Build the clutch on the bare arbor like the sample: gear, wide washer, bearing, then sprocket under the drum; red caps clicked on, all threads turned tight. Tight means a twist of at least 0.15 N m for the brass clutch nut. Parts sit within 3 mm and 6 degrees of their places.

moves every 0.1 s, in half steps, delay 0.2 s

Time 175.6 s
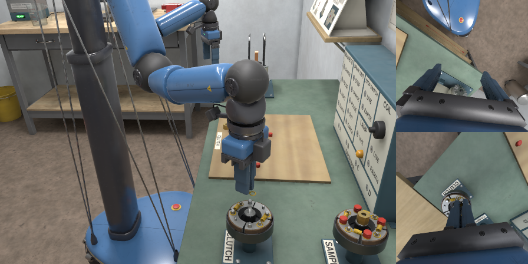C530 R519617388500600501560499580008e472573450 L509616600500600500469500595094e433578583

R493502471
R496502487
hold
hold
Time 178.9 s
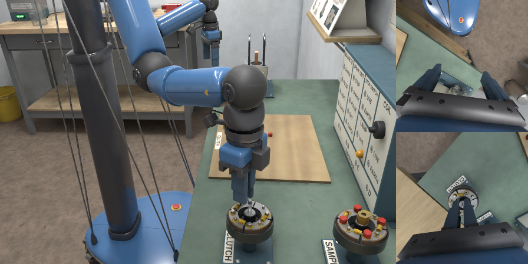C530 R519618387500600500562500578014e472573450 L509616599500600500469500595094e433578583

R520540598500520500500
R520542596500520500500
R520538596502520500500
R522532600502520500500
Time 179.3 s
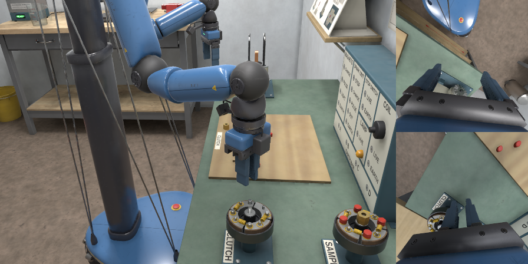C530 R524625409500600499574501567021e467579464 L509616600500600500469500595094e433578583

R523524602500520500500
R521518602500520500500
R523510604502520500500
R523506604502522500500
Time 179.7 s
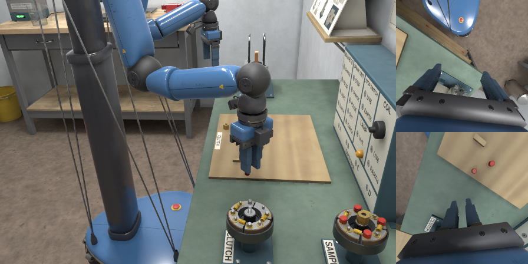C530 R529632431499600499583501555021e461581473 L509616600500600500469500595094e433578583

R523504604502522500500
R523502604502520498500
R523502606500520498500
R523502606500522500500
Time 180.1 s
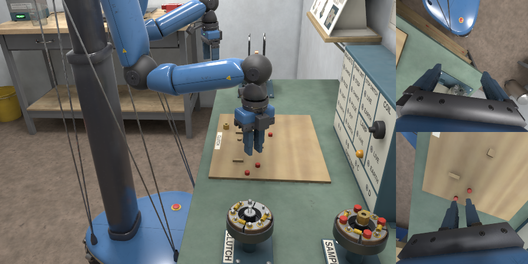C530 R534634454499600500591501541021e458582479 L509616600500600500469500595094e433578583

R523502604502522500500
R523502604502520500500
R525502605502520500500
R525502605502522500500
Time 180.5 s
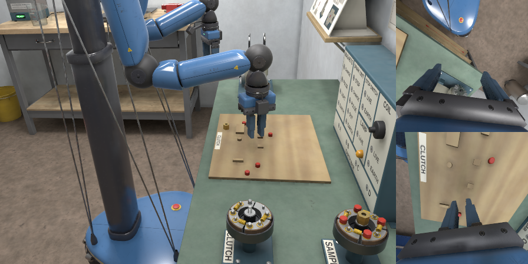C530 R538634478500600499597500525021e459582482 L509616600500600500469500595094e433578583

R525502605502522500500
R525502605502522500500
R523502604502520500500
R522502600500520500500
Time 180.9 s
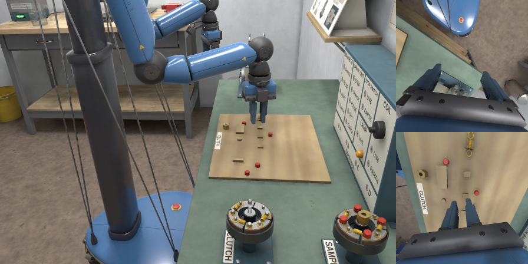C530 R544635501500600500600500509021e465581486 L509616600500600500469500595094e433578583

R520506588500518500500
R517512568502514500500
R510518539502508500500
R503520516
